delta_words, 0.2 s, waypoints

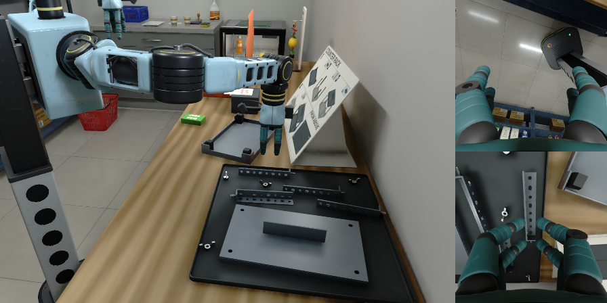R 118 448 826, 0 100 0, 14 0 99, 14, tips 19 -16 131, 19 15 131, -19 15 131, -19 -15 131. L -414 231 1325, 0 100 0, 13 0 -99, 112, tips 19 66 131, 19 -66 131, -19 -66 131, -19 66 131. Base. Camera 1404, 0 49 87, 100 0 0

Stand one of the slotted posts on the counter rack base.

R left 1 down 6 near 1 open 1t500500500i500500500m500500500r500500500 L right 0 tipaway 0 B500500500
